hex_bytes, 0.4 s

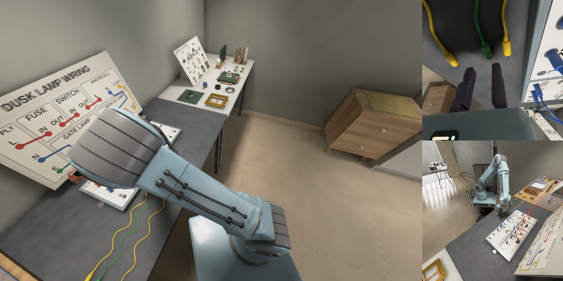R -232 622 342, 7 98 17, -93 1 38, 27. Base. Camera 677, 0 76 65, 100 0 0

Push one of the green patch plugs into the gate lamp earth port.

85382B85D7DF7707AEA0D800800800
